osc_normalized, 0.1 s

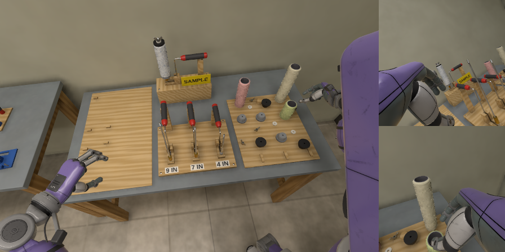R 468 -495 188, 54 26 -80, 43 -90 -1, 21, tips 15 22 124, 15 72 126, 6 43 74, -10 40 66. L 550 335 311, 27 -53 -81, -58 58 -57, 51, tips 15 -14 124, 24 -80 125, 6 -79 125, -10 -40 66. Base. Camera 212 189 861, 49 -24 -84, -51 -86 -6

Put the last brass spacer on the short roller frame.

[0.025, -0.112, -0.134, 0.001, -0.012, -0.005, 0.57, 0.000, 0.000, 0.000, 0.000, 0.000, 0.000, 0.000, 0.000, 0.000, 0.000, 0.000, 0.000, 0.000, 0.000, 0.000, 0.000, 0.000, 0.000, -0.06, 0.000, 0.000, 0.000, 0.000, 0.000, 0.000, 0.000, 0.000, 0.000, 0.000, 0.000, 0.000, 0.000, 0.000, 0.000]
